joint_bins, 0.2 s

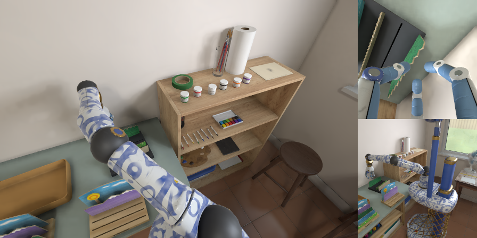R joints 141 -68 126 45 49 76 -3, 676 233 145, 11 2 -99, 99 12 11, 29, tips 0 -22 147, 19 11 147, -20 11 146. Torso joints 527. Base. Camera 15 119 774, 65 -28 -71, -40 -92 0

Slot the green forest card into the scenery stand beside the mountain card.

127 126 130 138 131 119 123 51 128 128 128 128 128 128 128 128 128 128 128 128 128
